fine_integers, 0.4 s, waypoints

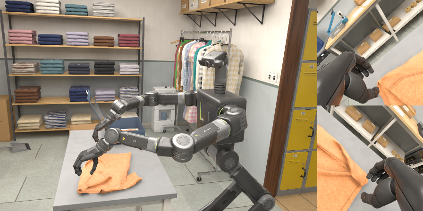R 644 -182 97, -3 0 -100, 100 6 -3, 34, tips 15 22 125, 21 71 125, 4 71 125, -12 71 122, -28 73 109. L 730 174 98, 13 -1 -99, -98 12 -14, 34, tips 15 -22 124, 21 -71 125, 4 -71 126, -13 -72 121, -28 -74 109. Base. Camera 683 1308 713, -23 -94 -26, -97 23 4
64397,-18167,9691,-21368,-22747,358,3409,1540,2211,12480,2082,7115,12515,436,7124,12504,-1235,7148,12153,-2762,7308,10880,72991,17401,9840,-20208,22772,-1507,3409,1529,-2224,12419,2057,-7137,12524,392,-7127,12561,-1263,-7174,12146,-2798,-7392,10883,0,0,0

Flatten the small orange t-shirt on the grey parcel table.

54822,-17864,11238,-21126,-23333,26,3409,1545,2221,12481,2078,7108,12517,439,7106,12498,-1295,7110,12119,-2753,7315,10877,57328,16900,12226,-20359,23865,-84,3426,1517,-2150,12418,2088,-7206,12579,389,-7121,12564,-1249,-7191,12114,-2791,-7398,10881,-1,-7,3
